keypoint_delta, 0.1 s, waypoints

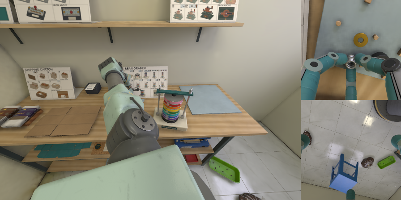R 394 326 -508, 1 100 0, 15 0 99, 140, tips 0 -79 146, 67 39 146, -68 39 147. L -191 615 685, 0 100 0, 76 0 -65, 15, tips 0 16 146, 13 -8 146, -14 -8 146. Base. Head 74 41. Camera 647, 0 66 76, 100 0 0

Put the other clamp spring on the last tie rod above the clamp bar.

R500500500502500504498500496t500501501i500500501m500500500 L501487500488499509510499490t500494498i492505497m508504497 B500500499 E499500
